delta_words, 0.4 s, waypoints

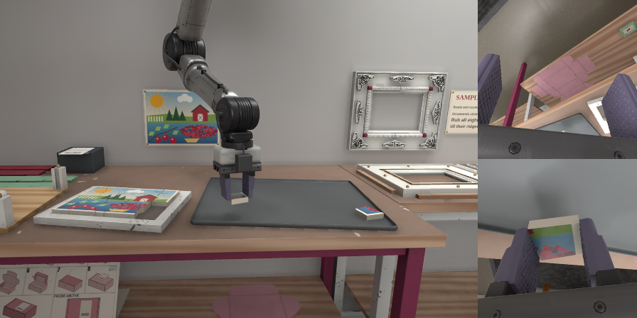R -2 226 688, 0 100 0, 93 0 37, 40. L -257 16 270, 0 100 0, -70 0 71, 94. Base. Camera 292, 0 21 98, 100 -1 0

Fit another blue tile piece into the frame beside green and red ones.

R left 133 down 1 away 10 cw 20 close 3 L right 0 B500500500
